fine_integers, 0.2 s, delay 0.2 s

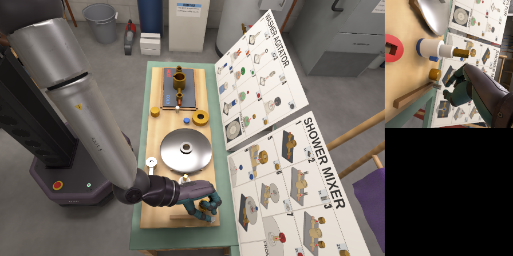R 613 -457 63, 54 -58 -61, 73 68 0, 1, tips 15 34 122, 16 57 123, 6 43 73, -10 40 65, -21 39 59. Base. Camera 506 -571 668, 10 53 -84, 100 -4 9
61311,-45693,6327,9008,20787,-4426,95,1539,3410,12206,1640,5665,12303,614,4345,7318,-976,4002,6518,-2117,3888,5856,0,0,0

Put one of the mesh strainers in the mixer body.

61836,-46264,4221,9049,20810,-4347,1221,1484,2735,12434,1475,6662,12501,611,4328,7419,-980,4007,6612,-2153,3890,5950,-1,-9,0
